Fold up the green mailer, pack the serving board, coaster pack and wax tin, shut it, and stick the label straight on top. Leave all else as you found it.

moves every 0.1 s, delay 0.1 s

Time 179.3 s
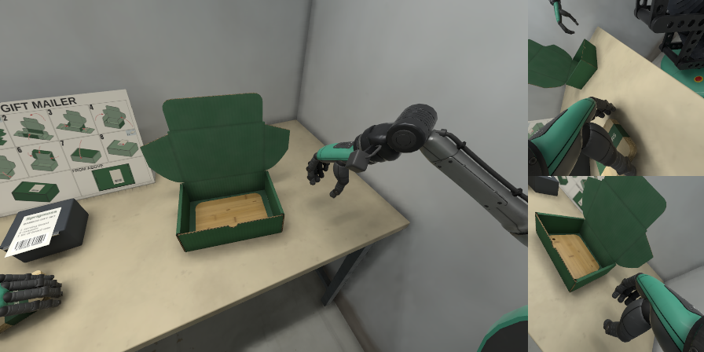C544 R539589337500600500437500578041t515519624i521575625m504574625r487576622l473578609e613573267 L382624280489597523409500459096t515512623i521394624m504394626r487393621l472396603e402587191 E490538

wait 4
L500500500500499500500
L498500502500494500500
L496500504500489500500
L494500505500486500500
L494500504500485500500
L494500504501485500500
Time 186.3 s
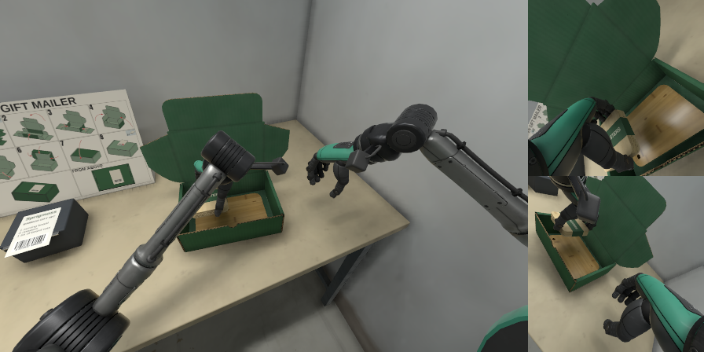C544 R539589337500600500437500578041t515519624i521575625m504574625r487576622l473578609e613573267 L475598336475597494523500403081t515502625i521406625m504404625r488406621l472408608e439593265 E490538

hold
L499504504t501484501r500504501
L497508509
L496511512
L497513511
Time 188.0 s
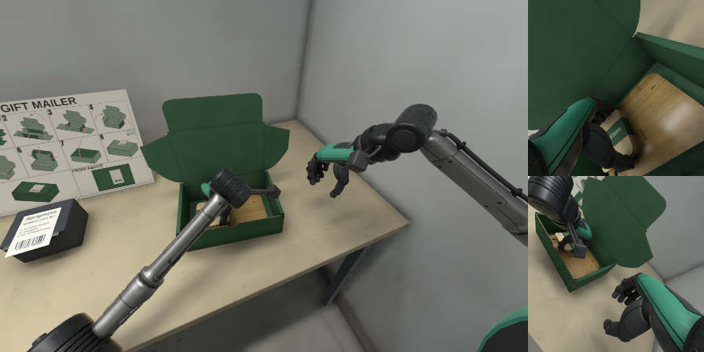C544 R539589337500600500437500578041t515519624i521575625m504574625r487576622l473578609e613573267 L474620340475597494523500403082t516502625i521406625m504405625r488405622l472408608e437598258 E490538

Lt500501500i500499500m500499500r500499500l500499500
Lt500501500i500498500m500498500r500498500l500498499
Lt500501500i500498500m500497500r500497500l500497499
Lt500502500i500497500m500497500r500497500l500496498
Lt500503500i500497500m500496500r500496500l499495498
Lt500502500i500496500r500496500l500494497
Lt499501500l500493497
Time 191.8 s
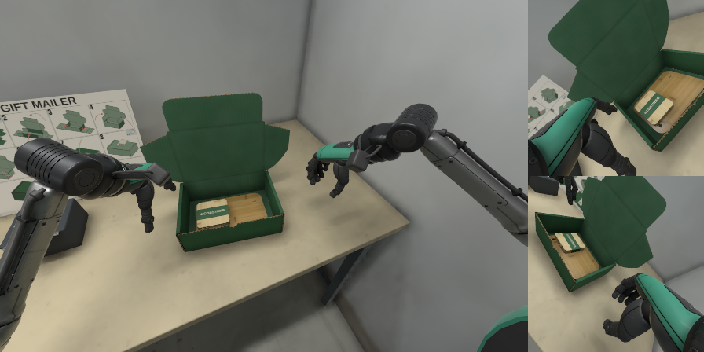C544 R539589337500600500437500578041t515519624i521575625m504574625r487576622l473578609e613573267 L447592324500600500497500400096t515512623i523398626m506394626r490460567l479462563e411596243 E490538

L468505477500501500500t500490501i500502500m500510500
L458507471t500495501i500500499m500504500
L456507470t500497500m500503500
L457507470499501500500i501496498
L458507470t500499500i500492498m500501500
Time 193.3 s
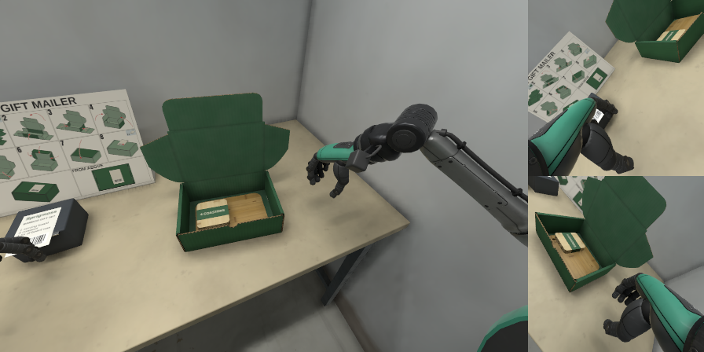C544 R539589337500600500437500578041t515519624i521575625m504574625r487576622l473578609e613573267 L387602283500600500492500400083t515502624i523404626m506404625r490460566l479461560e410594192 E490538

L458507471500501500500
L457507471500501501500
L457507471499502501500
L457507471
L457507471
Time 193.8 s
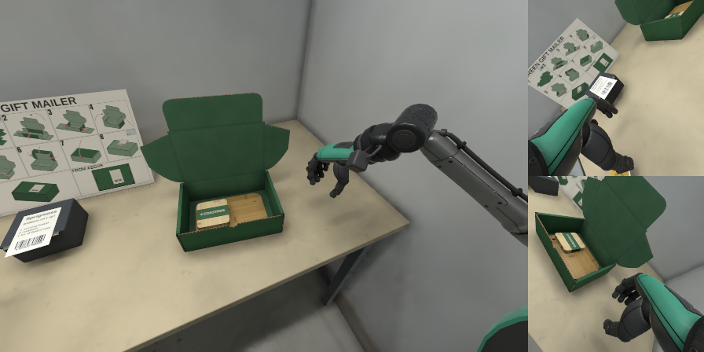C544 R539589337500600500437500578041t515519624i521575625m504574625r487576622l473578609e613573267 L365605269500600500490500401083t515502624i523404626m506404625r490460566l479461560e409591189 E490538

L460506472500501500500
L474504482
hold
L499500499
L501499500
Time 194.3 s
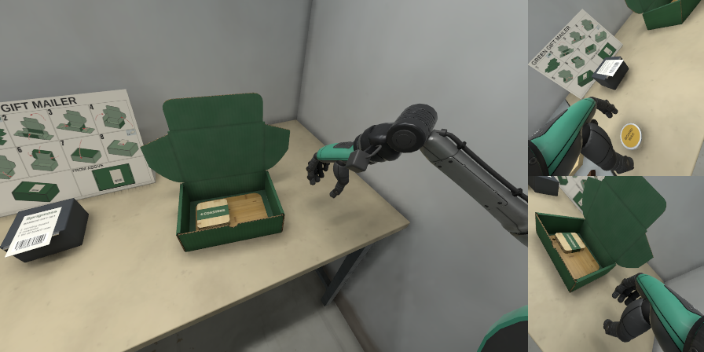C544 R539589337500600500437500578041t515519624i521575625m504574625r487576622l473578609e614573267 L352608260501600500489500401083t515502624i523404626m506404625r490460566l479461560e407589188 E490538

hold
L500508501
L500523501
L500532501
L501530501
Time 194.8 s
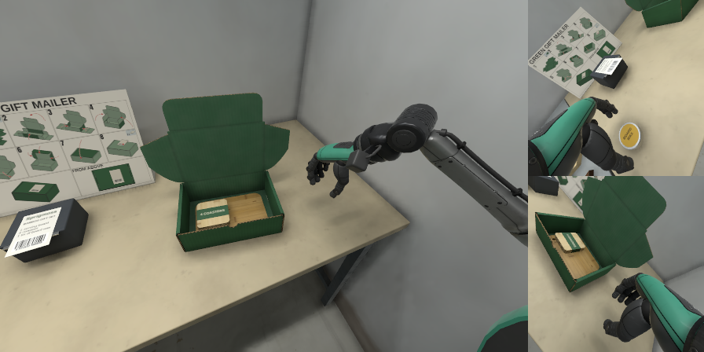C544 R539589337500600500437500578041t515519624i521575625m504574625r487576622l473578609e614573267 L352613260500600500489500401083t515502624i523404626m506404625r490460566l479461560e409591188 E490538

L501524501
L500520500
L500515499
L500508500
hold
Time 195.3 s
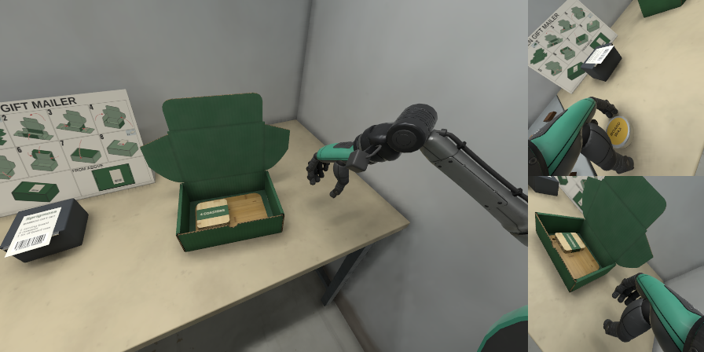C544 R539589337500600500437500578041t515519624i521575625m504574625r487576622l473578609e613573267 L352624260500600500489500401083t515502624i523404626m506404625r490460566l479461560e411593188 E490538

hold
hold
L500499500t500493500i500505500m500505500
L500498500t500487500i500510500m500511500
Lt500487500i500511500m500512500
Lt500488500i500510500m500512500
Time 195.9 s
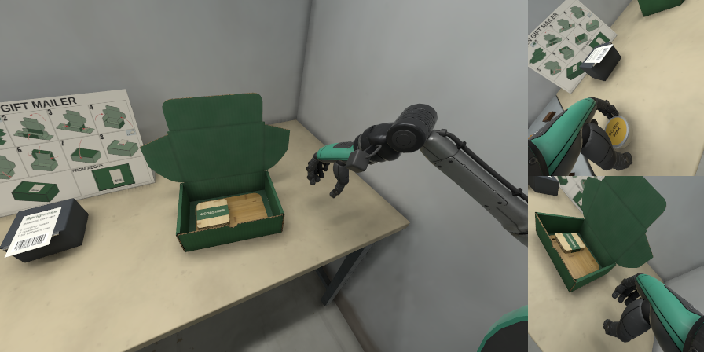C544 R539589337500600500437500578041t515519624i521575625m504574625r487576622l473578609e614573267 L352624260500600500489500401066t515493624i523411626m506412625r490460566l479461560e411593188 E490538

Lt500495500i500509500m500505500
Lt500502500i500504500m500501500
Lt500498500i500500499m500502499r500500499
Lt500491500i500501500m500504499r500500498l500500498
Lt501484499i500504500m500506499r500500497
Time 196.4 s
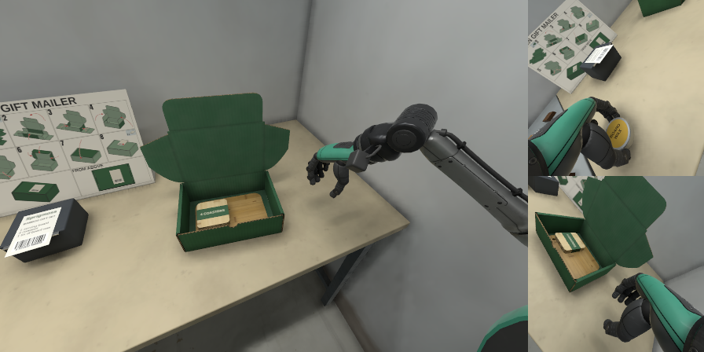C544 R539589337500600500437500578041t515519624i521575625m504574625r487576622l473578609e613573267 L352624260500600500489500401055t515489624i523418625m506419625r490460566l479461559e411593188 E490538

Li500505500m500507499r500500497l500500497
Lt500485498i500507499m500509498r500500497
Lr500500497l501500497
Lr500500497
Lt501485498m500509499r500500497l500499498
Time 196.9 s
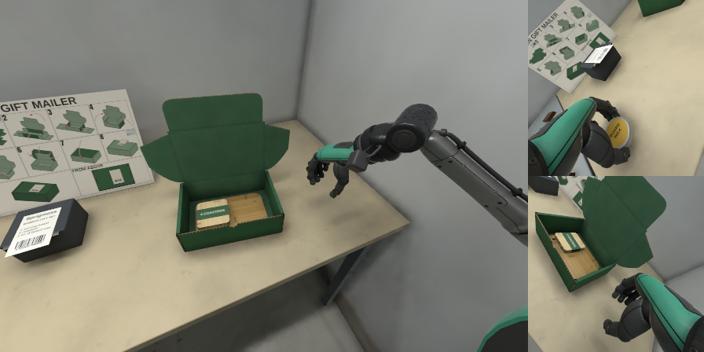C544 R539589337500600500437500578041t515519624i521575625m504574625r487576622l473578609e613573267 L352624260500600500489500401053t515487624i524419625m506419625r490460561l479461555e411593188 E490538

Li499506500r500500497l500500498
hold
Lr500499498l500499498
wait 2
L500490500i499507499r499499499l500499499
L500478500
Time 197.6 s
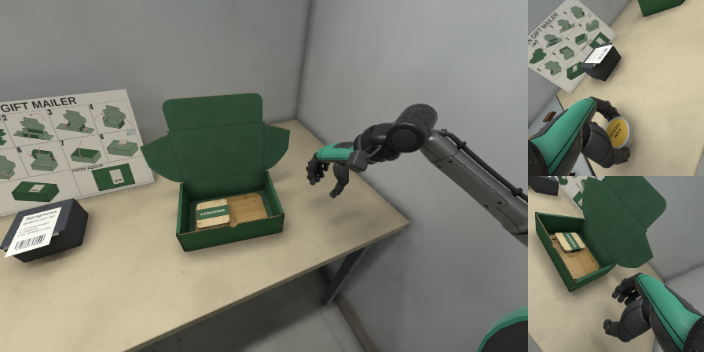C544 R539589337500600500437500578041t515519624i521575625m504574625r487576622l473578609e613573267 L352623260500600500489500401053t516487624i524419625m506419625r491459557l479459552e411592188 E490538

L500464500
L500456500r500498499
L500452500
L500454500
L500470500
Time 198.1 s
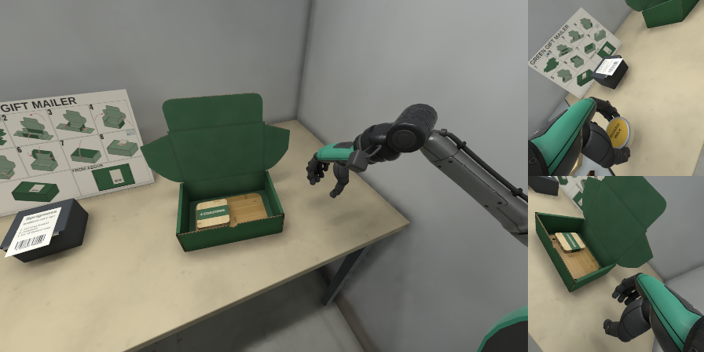C544 R539589337500600500437500578041t515519624i521575625m504574625r487576622l473578609e613573267 L352604260500600500489500401053t516487624i524419625m506419625r490457556l478458551e405588189 E490538

L500487500
hold
hold
hold
L518500511500499500500
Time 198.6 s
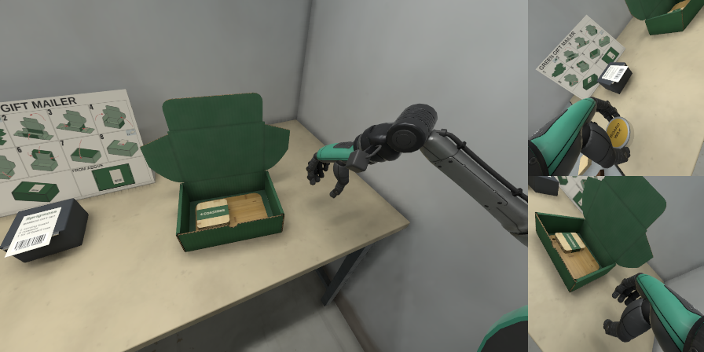C544 R539589337500600500437500578041t515519624i521575625m504574625r487576622l473578609e614573267 L352599260500600500489500401053t516487624i524419625m506419625r490457556l478458551e403587189 E490538

L537499521500497500500
L549499528500496500500
L549498527500497500500
L548499527500497500500
L547499527500497500500
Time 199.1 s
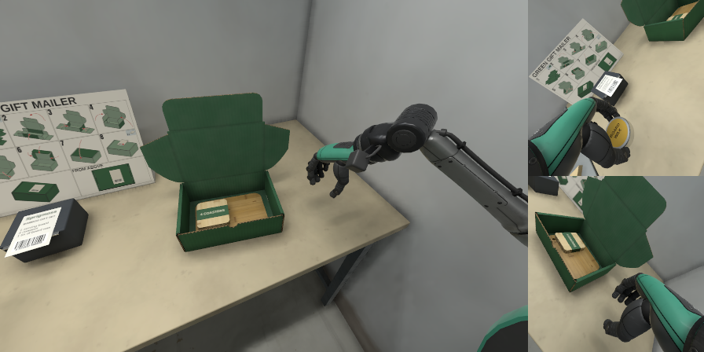C544 R539589337500600500437500578041t515519624i521575625m504574625r487576622l473578609e613573267 L369599269500600499493499400053t516487624i524419625m506419625r490457556l478458551e408591189 E490538

L548499527501497499500e507508507
L548499527501497499500
L548499527501497500500
L548498527500497500500
L548498527500497500500
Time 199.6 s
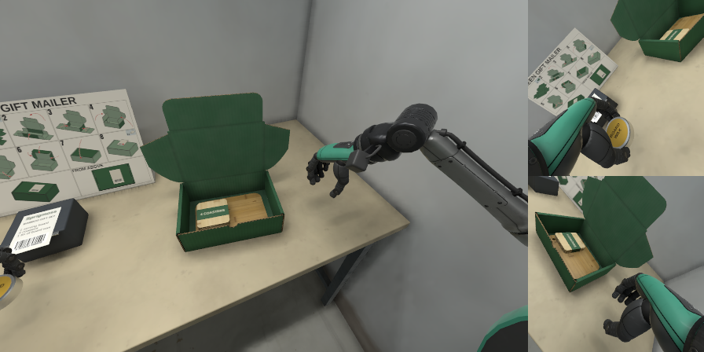C544 R539589337500600500437500578041t515519624i521575625m504574625r487576622l473578609e613573267 L395598284500600499499499400053t516487624i524419625m506419625r490457556l478458551e410594193 E490538

L547499527501497499500
L547499528501497499500
L547499529501497499500
L547498529500497500500e491504540
L548499527500496500500e496505542
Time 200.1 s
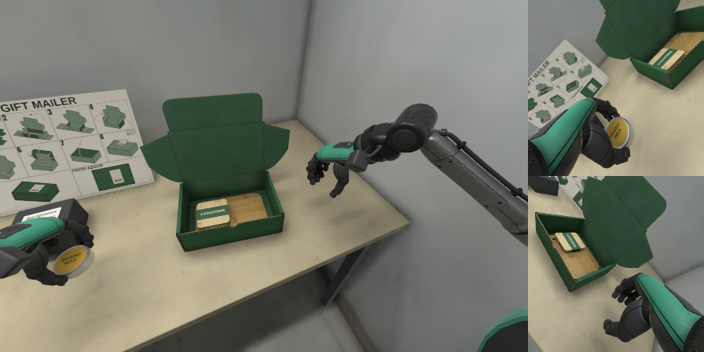C544 R539589337500600500437500578041t515519624i521575625m504574625r487576622l473578609e613573267 L419598298500600499504499400053t516487624i524419625m506419625r490457556l478458551e404595207 E490538

L548498526501496500500e501506545
L548499526501497500500e507507547
L548499526501497499500
L549498527501497499500
L549498527500497499500
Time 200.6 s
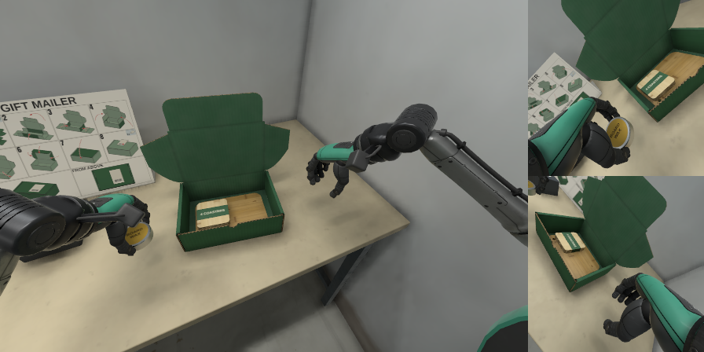C544 R539589337500600500437500578041t515519624i521575625m504574625r487576622l473578609e613573267 L443598311500600499511499401053t516487624i524419625m506419625r490457556l478458551e409598231 E490538

L549499527500497500500
L548499527501497500500
L548499526501497500500
L548499526500497499500
L548499527500497499500e530491536
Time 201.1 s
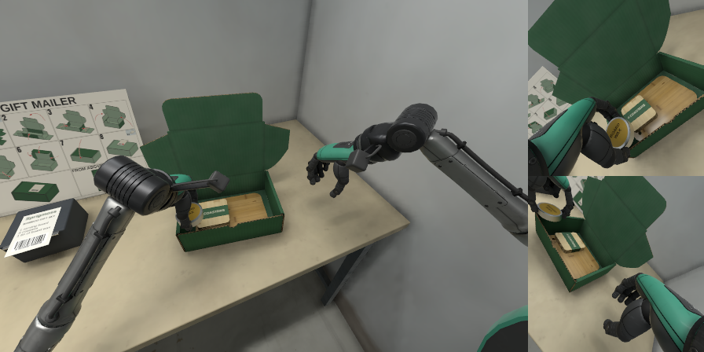C544 R539589337500600500437500578041t515519624i521575625m504574625r487576622l473578609e613573267 L467597324500600499517499401053t516487624i524419625m506419625r490457556l478458551e426598252 E490538

L548498527501497500500e519481539
L547498527501497500500e512473541
L547499527501497499500e512469541
L544499525500497499500e515469537
L529499516e510479523
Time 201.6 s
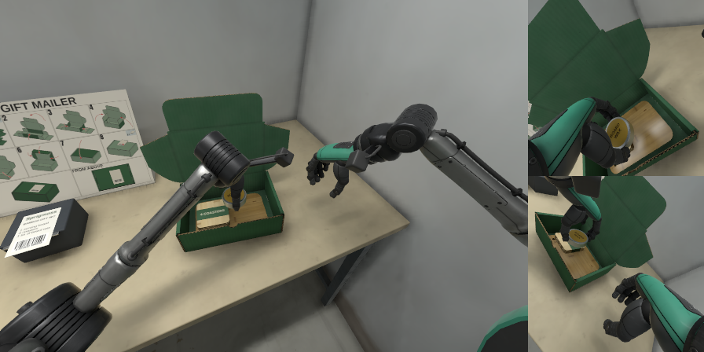C544 R539589337500600500437500578041t515519624i521575625m504574625r487576622l473578609e613573267 L489597336499600499521499402053t516487624i524419625m506419625r490457556l478458551e433589268 E490538

hold
L500500500
hold
hold
hold
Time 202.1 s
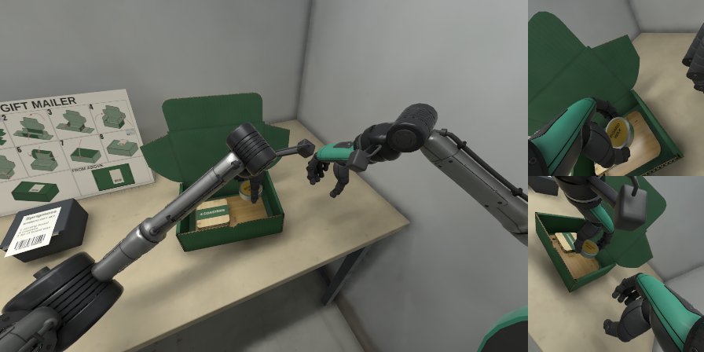C544 R539589337500600500437500578041t515519624i521575625m504574625r487576622l473578609e614573267 L496597340500600499523499403053t516487624i524419625m506419625r490457556l478458551e436583274 E490538

L499504505e495496502
L498508509e491492504
L496511512e492493503
L496512511e496498500
L497519507e497504496
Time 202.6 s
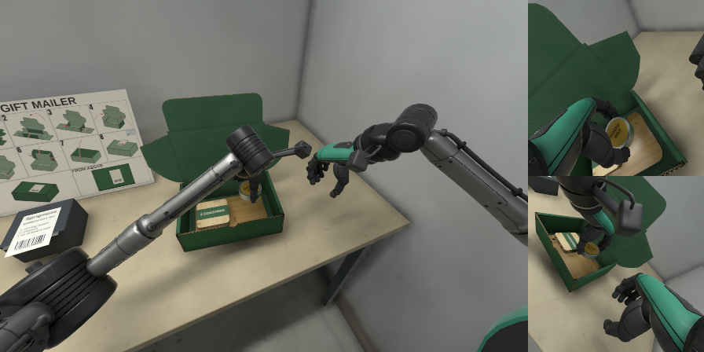C544 R539589337500600500437500578041t515519624i521575625m504574625r487576622l473578609e614573267 L495600344500600499523499403053t516487624i524419625m506419625r490457556l478458551e434581275 E490538

L499527502
L500531500
L500531500
L500525500
L500519499501500500500
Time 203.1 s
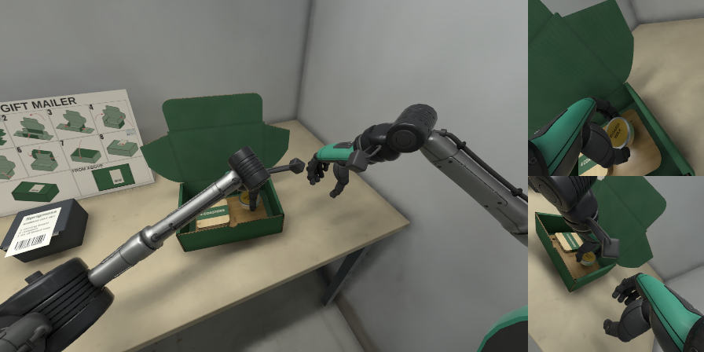C544 R539589337500600500437500578041t515519624i521575625m504574625r487576622l473578609e613573267 L495614345500600499523499403053t516487624i524419625m506419625r490457556l478458551e433586272 E490538

L500514499
L500512499
L500507500
hold
L500500500
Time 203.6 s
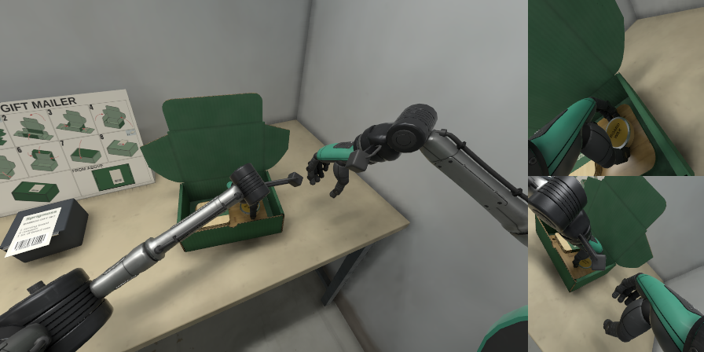C544 R539589337500600500437500578041t515519624i521575625m504574625r487576622l473578609e613573267 L495620345500600500523500403053t516487624i524419625m506419625r490457556l478458551e433587270 E490538

hold
hold
Le504505497
Le514515488
Le525524480
Le532525476
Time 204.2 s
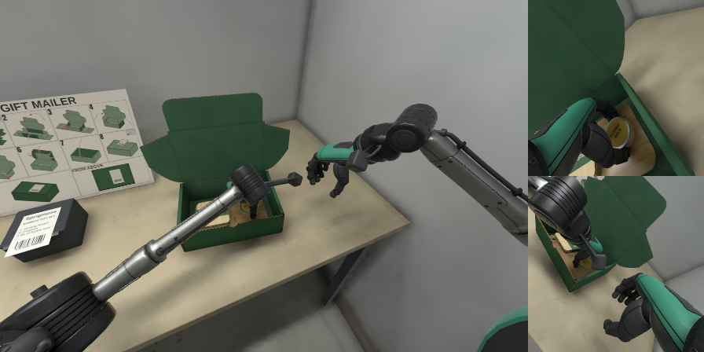C544 R539589337500600500437500578041t515519624i521575625m504574625r487576622l473578609e614573267 L495620345500600500523500403053t516487624i524419625m506419625r490457556l478458551e438592266 E490538

Le535522476
Le537518476
Le539515476
L500501499e530509482
Lt499485498i499506500e515504491
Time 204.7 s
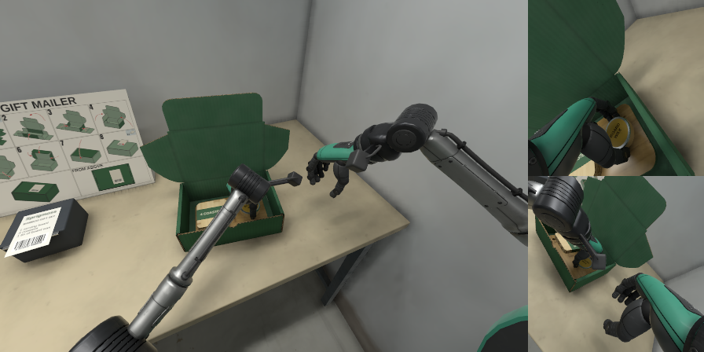C544 R539589337500600500437500578041t515519624i521575625m504574625r487576622l473578609e613573267 L495620345501600500523499403053t516487624i524419625m506419625r490457556l478458551e452600256 E490538

hold
L500500500500500500500
hold
hold
Lt500492499i500503500m500504499
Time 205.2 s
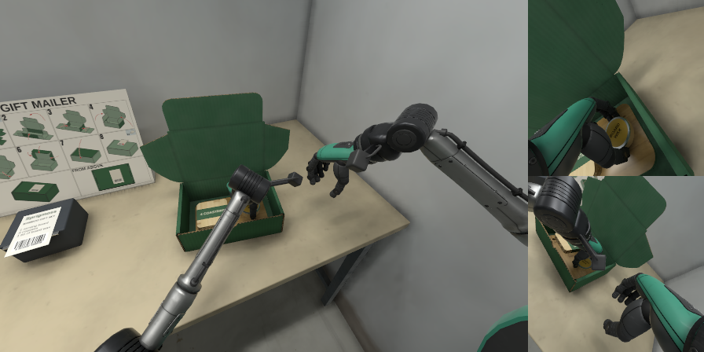C544 R539589337500600500437500578041t515519624i521575625m504574625r487576622l473578609e613573267 L495620345501600500523499403053t515487624i523419626m506419626r490457556l478458551e456601254 E490538

Lt501500500i500499500m500501500e494498503
L500499500t500501500m500499500
L500497501t500501500i500498500m500498500e491497507
L500489501t500502500i500498500m500498500e489495511
L499478501t500502500i500497500m500497500e486491516
L500465500t500507500i500493500m500493500r500502504l500502502e486486522
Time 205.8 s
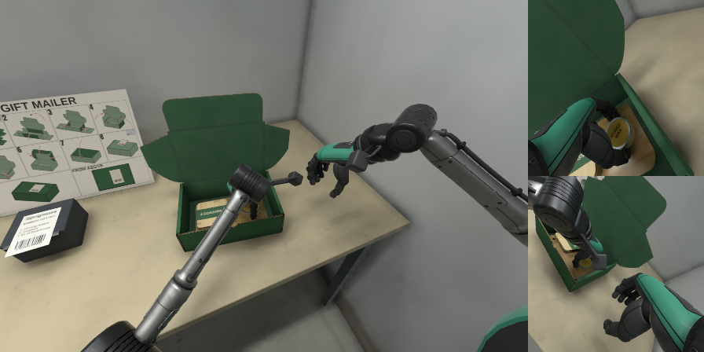C544 R539589337500600500437500578041t515519624i521575625m504574625r487576622l473578609e613573267 L495619345500600500523499403057t516489624i524416626m506417626r490457556l478458551e452599257 E490538

L498459499i500495500m500494500l501503503e483482526
L489460495500503500500r500502507l500502505e473482522
L477467491500506500500e461484515
L464477486500509500500r500500504l500500502e447487504
L454484482499511500500r500500502l501500502e445493491
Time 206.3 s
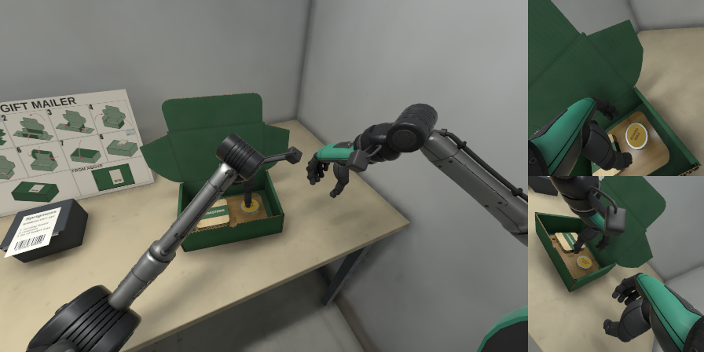C544 R539589337500600500437500578041t515519624i521575625m504574625r487576622l473578609e613573267 L489600343500600501518501402070t515496624i524411626m506410626r490460563l478461556e435591267 E490538

L450488480499513500500r500500502e449498480
L450489479499513500500
L450490479499513500500r500500501l500500502
L450489480500513500500
L448489482502513500500
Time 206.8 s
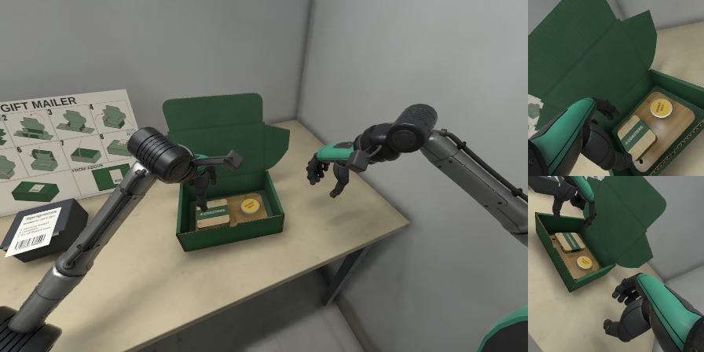C544 R539589337500600500437500578041t515519624i521575625m504574625r487576622l473578609e613573267 L467594334500600500499500400071t515496624i524411626m506410626r490460565l479461558e416590258 E490538

L448489484504513499500
L447490486506513498500
L447491487508514497500
L447490487510514497500
L447489487510514497500
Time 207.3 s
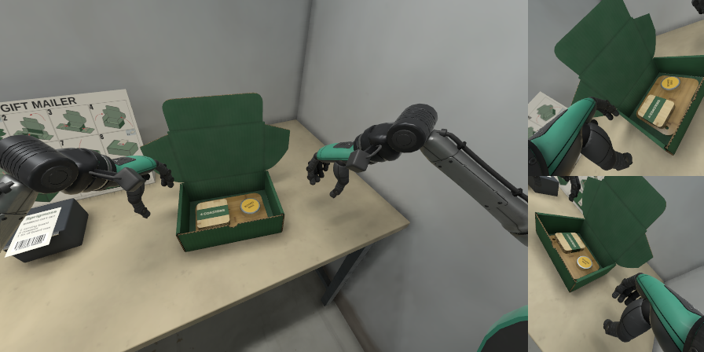C544 R539589337500600500437500578041t515519624i521575625m504574625r487576622l473578609e614573267 L439589326504599510473511404071t515496624i524411626m506410626r490460566l479461559e394585231 E490538

L447490487510513497500e489493458
L450491489509512498500e497499468
L467494493506508499500e500501482
L486497497
hold
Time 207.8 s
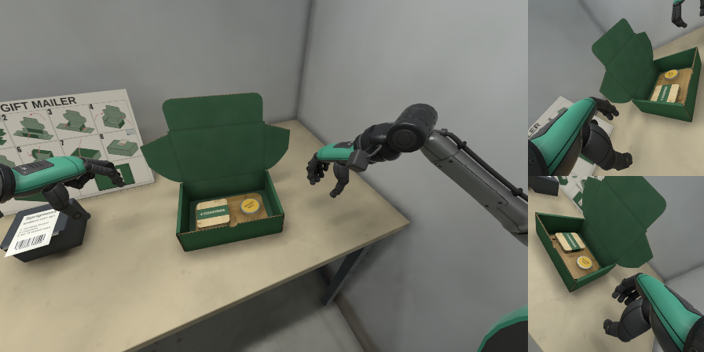C544 R539589337500600500437500578041t515519624i521575625m504574625r487576622l473578609e614573267 L418584322511596524457526414071t515496624i524411626m506410626r490460566l479461559e391583218 E490538

L501500500499500500500
hold
L500500500
R493490503t500505500i500495500m500496500r500495500l500495500
R482474509
